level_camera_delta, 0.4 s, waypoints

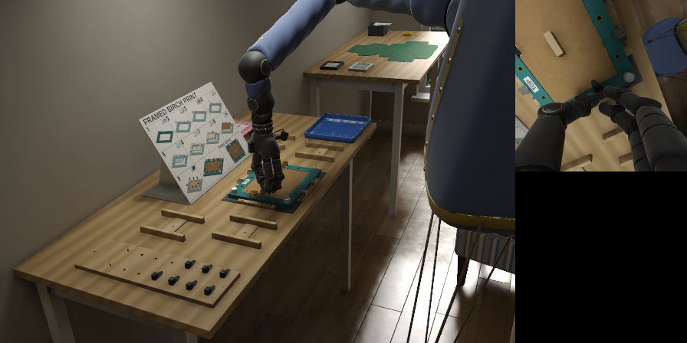R -18 711 1402, 0 100 -1, 51 -1 -86, 1, tips 0 -14 176, 15 13 178, -15 7 176. Base. Camera 773, -3 43 90, 100 6 0

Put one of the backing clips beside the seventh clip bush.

R500508500500500500499t500503499i500495498m500501500 B500500500
